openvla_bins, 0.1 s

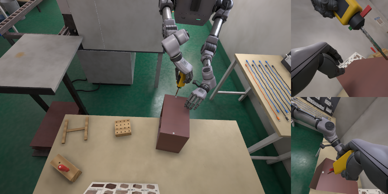R 218 -119 869, -3 60 80, 92 33 -21, 29, tips -11 23 118, 22 61 123, 5 73 126, -14 82 122, -32 66 109. L 255 53 889, -52 84 19, 43 6 90, 16, tips 15 -31 124, 22 -62 125, 5 -62 125, -12 -63 122, -32 -64 110. Base. Camera 1855, 3 -61 -79

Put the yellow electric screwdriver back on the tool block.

128 128 128 128 128 128 37 128 128 128 128 128 128 128 128 128 128 128 128 128 128 128 128 128 128 128 128 128 45 128 128 128 128 128 128 128 128 128 128 128 128 128 128 128 136 115 131
